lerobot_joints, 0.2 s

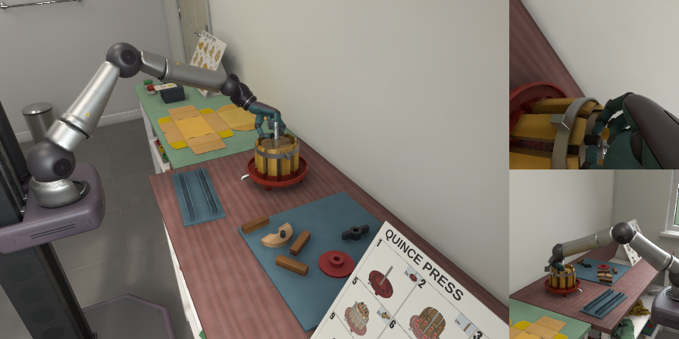R joints -31 56 -27 63 -37 48 41, 728 33 142, -9 -61 -79, 97 -22 6, 6, tips 18 32 106, 19 60 108, 6 45 63, -10 43 56, -22 42 51. Torso joints 655. Base. Camera 258 -1008 736, 30 79 -53, 92 -38 -5
{"j1.pos": -30.6, "j2.pos": 55.7, "j3.pos": -27.3, "j4.pos": 62.8, "j5.pos": -37.1, "j6.pos": 48.2, "j7.pos": 41.0, "grip.pos": 6, "thumb_x.pos": 17.8, "thumb_y.pos": 31.8, "thumb_z.pos": 105.9, "index_x.pos": 19.4, "index_y.pos": 60.2, "index_z.pos": 108.0, "middle_x.pos": 6.3, "middle_y.pos": 45.4, "middle_z.pos": 63.0, "ring_x.pos": -10.1, "ring_y.pos": 43.3, "ring_z.pos": 55.8, "little_x.pos": -21.9, "little_y.pos": 42.1, "little_z.pos": 51.2, "t1.pos": 655.0, "forward.pos": 0.0, "left.pos": 0.0, "turn_left.pos": 0.0}

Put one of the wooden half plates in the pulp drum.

{"j1.pos": -30.5, "j2.pos": 55.4, "j3.pos": -27.2, "j4.pos": 62.5, "j5.pos": -37.1, "j6.pos": 48.6, "j7.pos": 40.6, "grip.pos": 14, "thumb_x.pos": 16.9, "thumb_y.pos": 26.3, "thumb_z.pos": 106.1, "index_x.pos": 18.4, "index_y.pos": 66.0, "index_z.pos": 107.2, "middle_x.pos": 6.3, "middle_y.pos": 44.4, "middle_z.pos": 69.0, "ring_x.pos": -10.1, "ring_y.pos": 39.3, "ring_z.pos": 59.8, "little_x.pos": -20.9, "little_y.pos": 40.1, "little_z.pos": 56.2, "t1.pos": 655.0, "forward.pos": 0.0, "left.pos": 0.0, "turn_left.pos": 0.0}
